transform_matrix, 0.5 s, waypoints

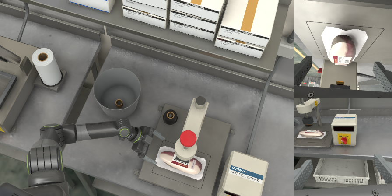R 632 -262 281, 32 88 -34, 94 -33 3, 110. L 474 379 109, 66 -34 -67, 46 89 0, 110. Camera 353 -169 1809, 6 43 -90, 99 -14 0
right matrix: 0.086 0.943 0.322 0.632 0.334 -0.332 0.882 -0.262 0.939 0.032 -0.343 0.281; gripper: 0.110
left matrix: -0.592 0.461 0.661 0.474 0.305 0.888 -0.345 0.379 -0.746 -0.002 -0.666 0.109; gripper: 0.110

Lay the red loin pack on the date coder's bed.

done
